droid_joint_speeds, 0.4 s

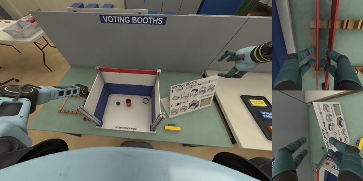R joints 113 89 -97 119 -101 79 32, 488 -397 478, 52 -7 -85, -85 0 -52, 56, tips 19 -37 131, 19 36 131, -19 36 131, -19 -36 131. L joints 67 51 -119 65 97 -42 -76, 447 406 44, -1 0 -100, 1 100 0, 15, tips 19 16 131, 19 -15 131, -19 -15 131, -19 16 131. Torso joints 810. Base. Camera 124 5 777, 55 4 -83, 7 -100 0

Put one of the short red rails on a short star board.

[0.00, 0.00, 0.00, 0.00, 0.00, 0.00, 0.00, 0.49, 0.000, 0.000, 0.000, 0.000, 0.000, 0.000, 0.000, 0.000, 0.000, 0.000, 0.000, 0.000, -0.01, -0.01, 0.01, -0.02, 0.01, 0.00, -0.01, 0.86, 0.000, 0.000, 0.000, 0.000, 0.000, 0.000, 0.000, 0.000, 0.000, 0.000, 0.000, 0.000, 0.000, 0.000, 0.000, 0.000]
